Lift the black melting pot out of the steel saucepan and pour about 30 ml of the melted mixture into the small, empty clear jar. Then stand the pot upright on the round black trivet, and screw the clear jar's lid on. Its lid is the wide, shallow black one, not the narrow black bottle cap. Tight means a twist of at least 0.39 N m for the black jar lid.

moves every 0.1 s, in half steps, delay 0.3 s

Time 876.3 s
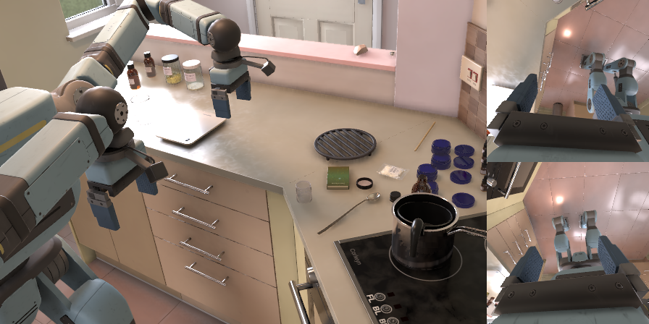C531 R435625429500600500452500412094e392594341 L477637544500600500453500412094e419586625

hold
Le505520505
Le515550511
Le519564512
Le519562510
Le520560506
Le517552504
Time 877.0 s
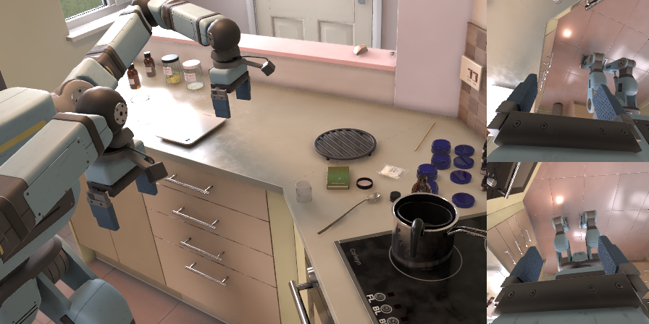C531 R435625429500600500452500412094e392594341 L477637544500600500453500412094e422594627

Le516546500
Le511536502
Le510530500
Le508526500
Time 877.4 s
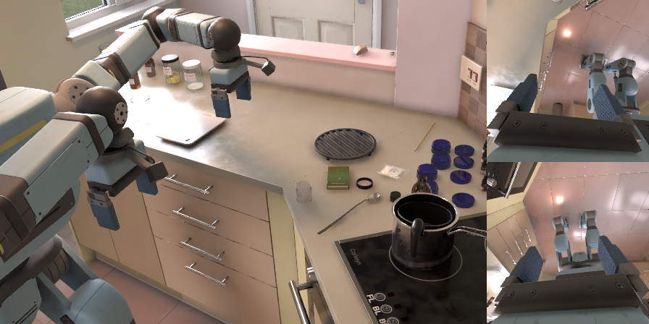C531 R435625429500600500452500412094e392594341 L477637544500600500453500412094e425606628

Le510524498
hold
Le506518501
hold
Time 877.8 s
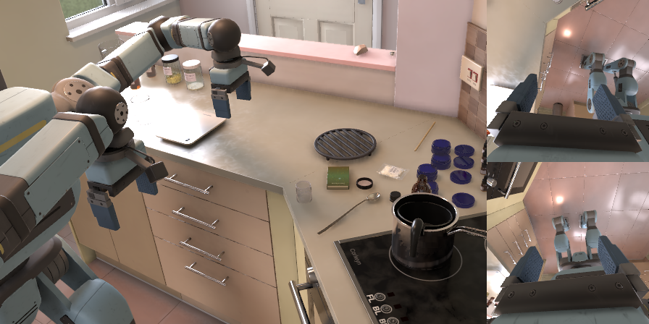C531 R435625429500600500452500412094e392594341 L477637544500600500453500412094e427612628

Le506512499
hold
Le506514499
hold
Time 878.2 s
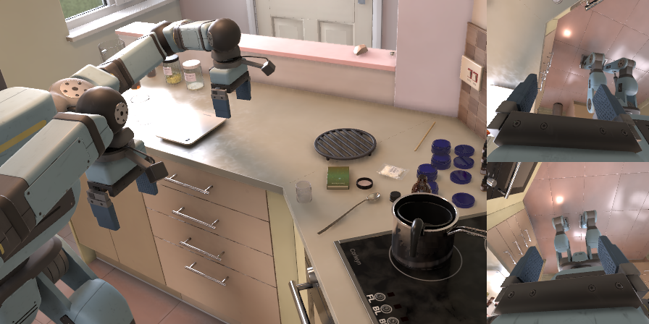C531 R435625429500600500452500412094e392594341 L477637544500600500453500412094e428615627

Re502502500 Le506514499
hold
hold
Re500500500 Le504512499
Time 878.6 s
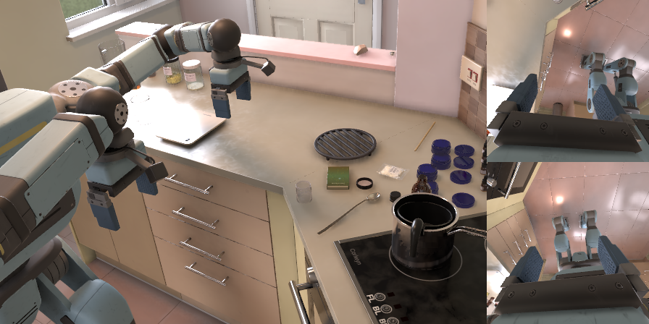C531 R436625429500600500452500412094e392595341 L477637544500600500453500412094e429617627

hold
hold
Re500500500 Le504510499
hold
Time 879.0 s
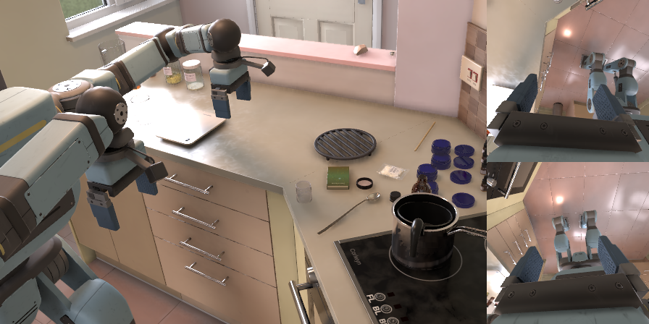C531 R436625429500600500452500412094e392595341 L477637544500600500453500412094e430619627

hold
Re500500498 Le504508499
hold
hold
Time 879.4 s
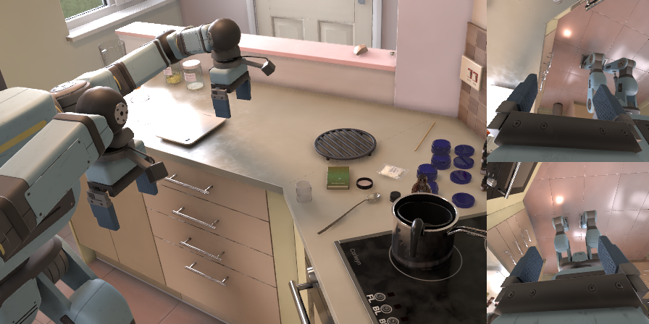C531 R436625429500600500452500412094e392595341 L477637544500600500453500412094e430620627

Re500498500 Le503510497
hold
hold
L509500487501494498460
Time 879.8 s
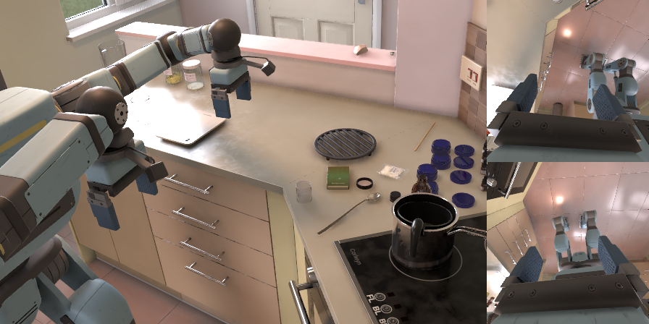C531 R435625429500600500452500412094e392595341 L477637544500600500453500412094e431622626

L522500472501488496460
L540502451502480491460
L554502434503474489475e562452458
L560502424505470486500e572438448
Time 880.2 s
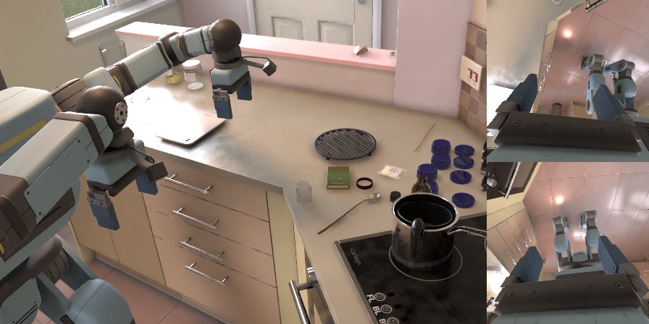C531 R435625430500600500452500412094e392595341 L479637541502600501457501410077e434621625

L563500421505466485500
L563500421503466485500
L563502421503468485500
L563502421504468483500
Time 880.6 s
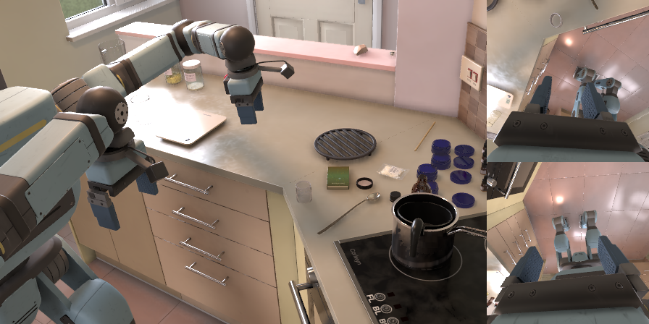C531 R436625429500600500452500412094e392595341 L492637525511599506478508403052e449609614

L563502421505466485500e560452418
L563500421503466485500e555454413
L563500421503466485500e552462409
L563500421503468485500e549470406
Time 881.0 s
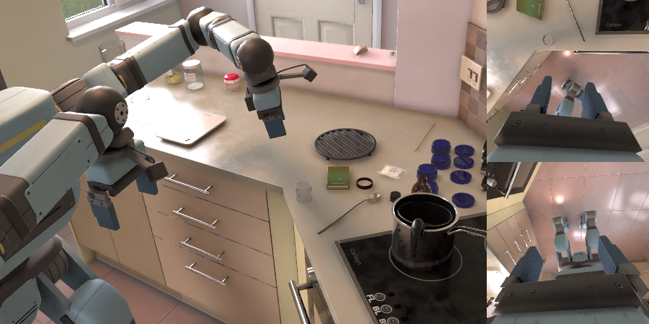C531 R436625429500600500452500412094e392595341 L506638508519597513505512401052e463598596

L563500421505468485500e545474403
L563502421504466483500e539478398
L561502421504466483500e534482395
L561500421505468485500e532490392
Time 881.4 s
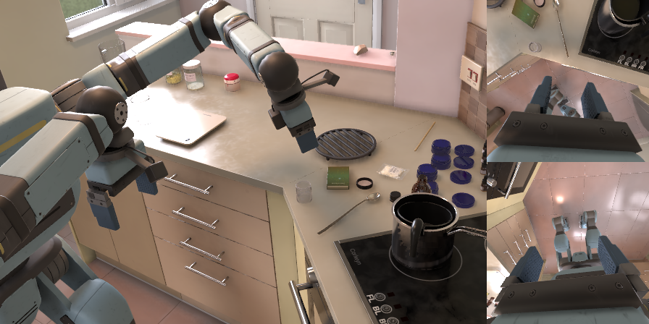C531 R436625429500600500452500412094e392595341 L520637491526594521531513406052e474591575

L562500423503468485500e527492389
L561502421503466485500e520498386
L561500421505466485500e514504379
L561502421505468485500e509510374
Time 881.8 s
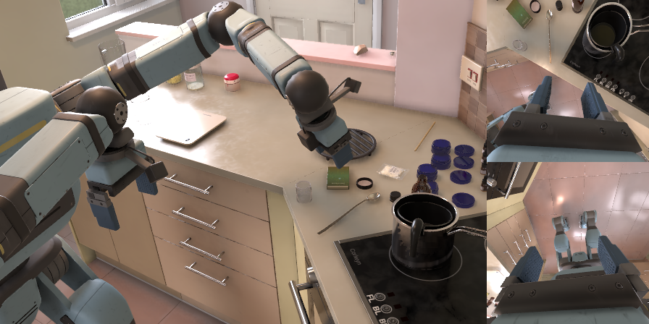C531 R435625429500600500452500412094e392594341 L533638474530590531555511417052e481588551

L561504421505468485500e502518372
L562516425503468485500e497532367
L560532434503470485500
L549558455503478489500
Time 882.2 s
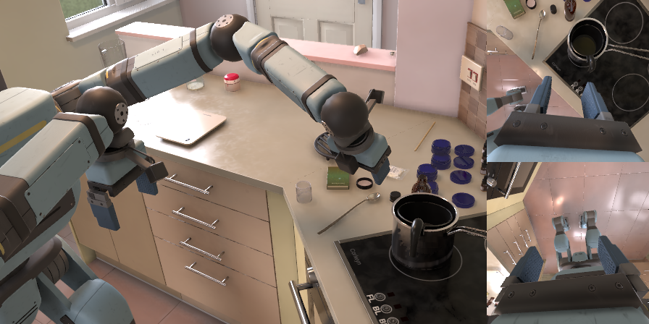C531 R436625429500600500452500412094e392594341 L547638457530586542575506434052e483590524

L536578479502486493500
L522570497501492496500
L509546504
L501522504
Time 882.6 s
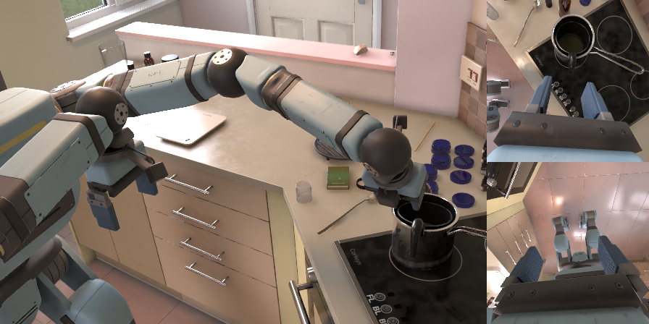C531 R436625429500600500452500412094e392595341 L556647446529583549585501448052e481598504

hold
hold
hold
L508512508500500500497
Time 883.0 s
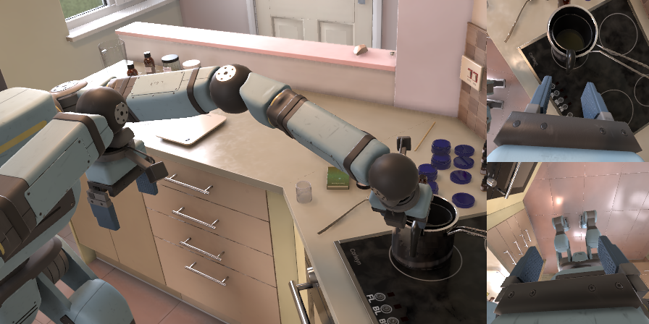C531 R435625429500600500452500412094e392595341 L558655447529582549586500450052e482606501

L514528517500498500497
L526550531500496500500
L534566539500494500500
L530566540
L523556534500498500500
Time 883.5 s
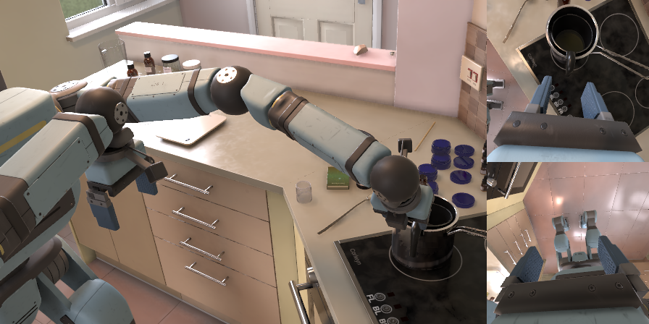C531 R435625429500600500452500412094e392595341 L560660449528582550587500450049e482610501

L514540525
L509528519
L504514509
hold
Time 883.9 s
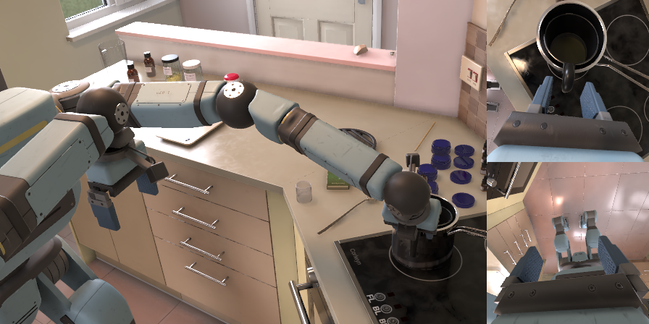C531 R436625429500600500452500412094e392595341 L566673457527582551588500453049e483618503

L500500500
hold
L500500500500500500460
L500500500500500500460
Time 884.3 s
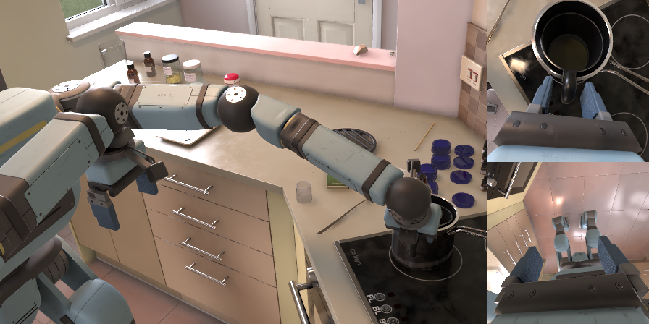C531 R436625429500600500452500412094e392595341 L567676459527582551588500453049e484619504

L500500500500500500460
hold
L500500500500500500472
hold
hold
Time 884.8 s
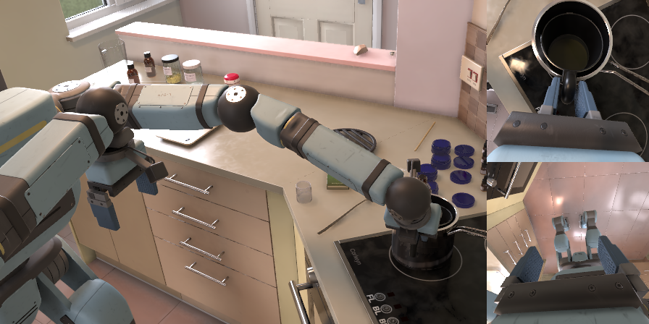C531 R436625429500600500452500412094e392595341 L567676459527582551588500453019e484619504

hold
L500486500501500498500
L500470498505500497500
L500456498515500492500e494474483
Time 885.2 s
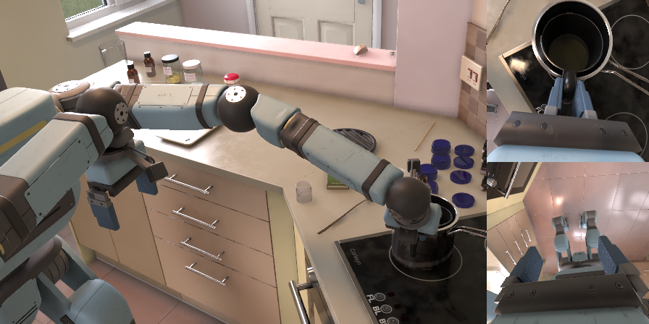C531 R435625429500600500452500412094e392595341 L567676459527582551588500453019e484619504

L497446497524500488500
L499430496522500489500
L498420500513500493500
L491418513505500495500
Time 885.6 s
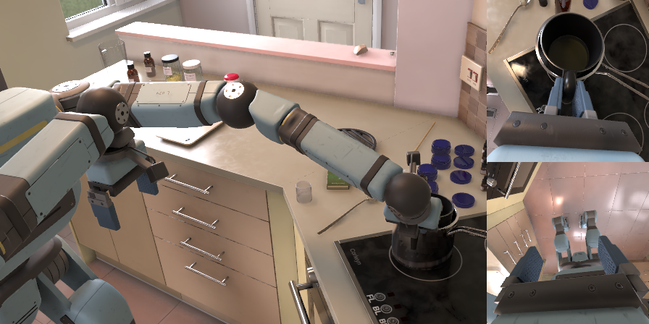C531 R436625430500600500452500412094e392595341 L567669459530577556588500453019e483616503

L479426526501500496500e506436552
L461458551499500494500e509434597
L440492574496500493500e513448631
L430510587496498493500e508464634
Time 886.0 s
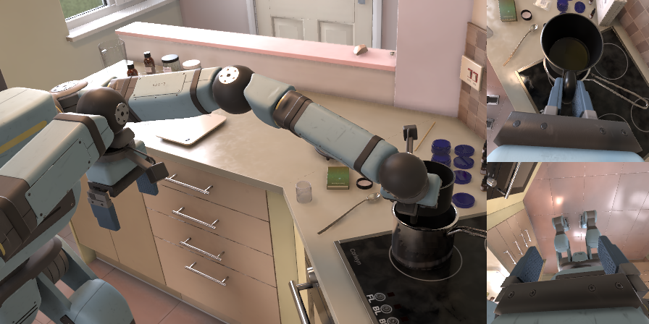C531 R436625429500600500452500412094e392595341 L566653460534571562588499453019e483607503

L430512587496498493500e497472626
L430512585496500493500e492480619
L427512583496500493500e486488614
L427512583496500493500e481492609
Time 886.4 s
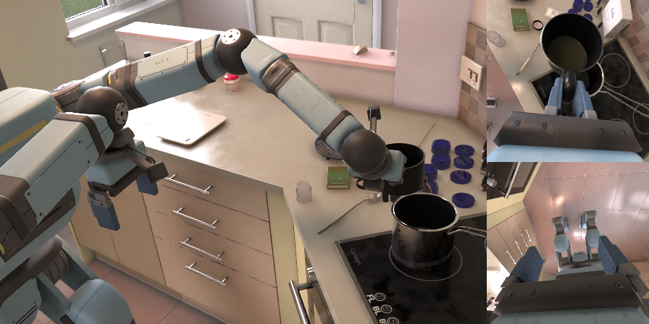C531 R436625430500600500452500412094e392595341 L551651478539570560588492453019e484594535

L430514585496500493500e477498602
L431516582496498491500e473504601
L434518578495498487500e470512598
L440528568491500480500e470520588
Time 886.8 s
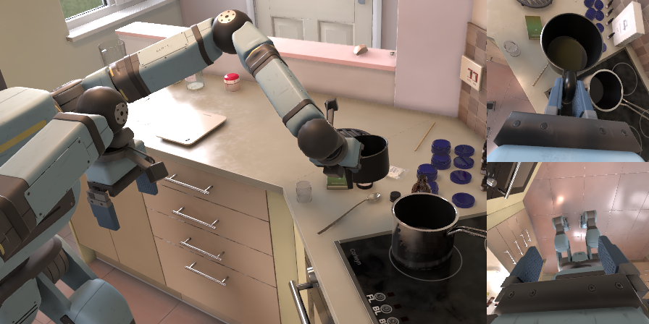C531 R436625429500600500452500412094e392595341 L536654497543570557587485453019e480592559

L450536555488500474500
L463542536485498473500e480538560
L476542520485498471500e488552544
L484540510485500471500e490556537
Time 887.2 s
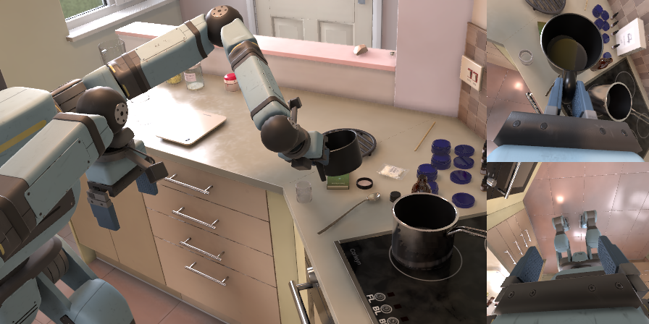C531 R435625429500600500452500412094e392595341 L523659512553567551583469454019e474596579

L485538508487500472500e494552526
L487534507488500474500e493550522
L487530505488500474500e493546520
L487528505488498476500e492548518
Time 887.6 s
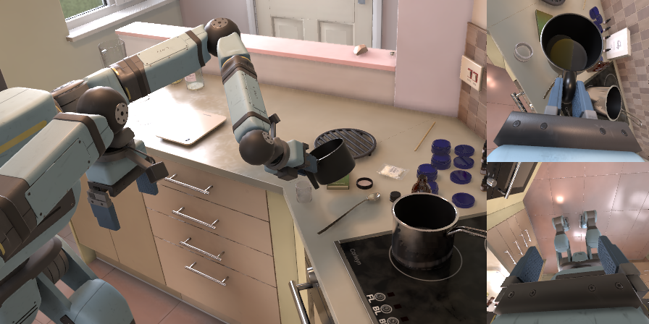C531 R436625429500600500452500412094e392595341 L519669515567560544574446460019e472608587

L489524505489498478500e491552521
Re500500500 L489524507491500480500e483568525
L491522506491500481500e479576526
L491520506492500483500e477572524
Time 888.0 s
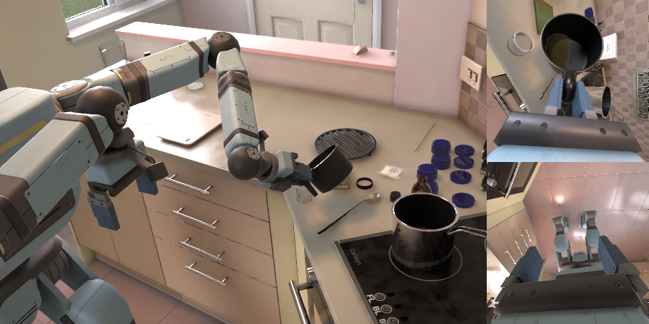C531 R436625429500600500452500412094e392595341 L516675516577551539563430466019e470619592

L493514504494500485500e481558515
L495506503e488534509
L498500500499500496500e495514503
hold
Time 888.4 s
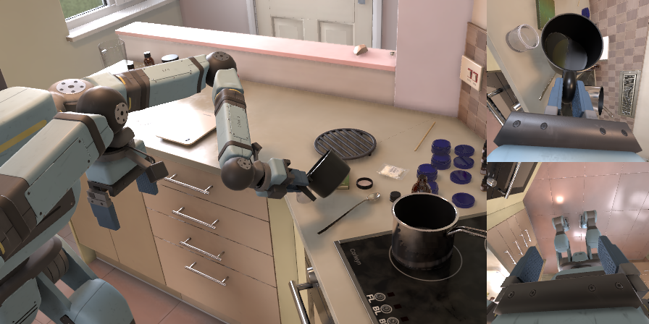C531 R436625430500600500452500412094e392595341 L515679517583544536554421471019e465634597

hold
hold
hold
hold
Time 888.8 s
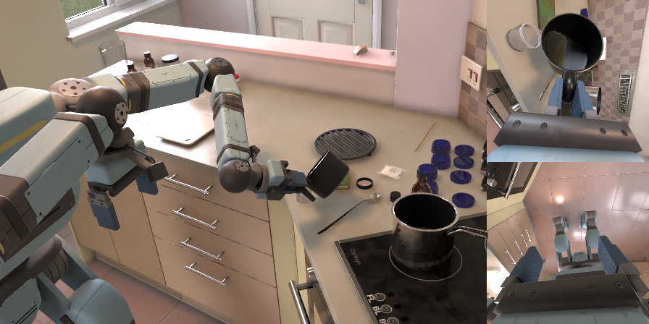C531 R436625429500600500452500412094e392595341 L514680517583543535553420472019e464636597

hold
hold
hold
hold
